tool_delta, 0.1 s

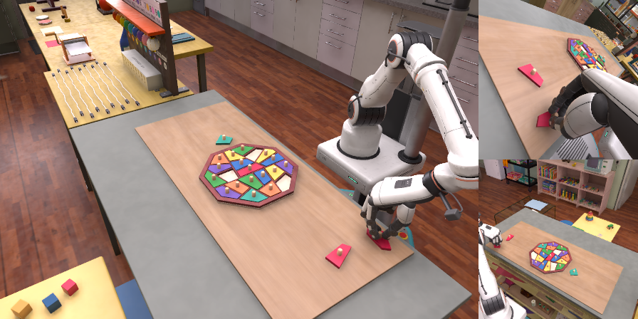R 374 756 671, 1 100 0, -88 0 47, 3, tips 21 53 176, 34 77 178, 9 78 178, -14 58 88, -30 56 80. Base. Camera 797, -1 60 80, 100 1 0

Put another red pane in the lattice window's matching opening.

R500500496500500500497t500503499i499498499m500498499r500500499l500500500 B500500500
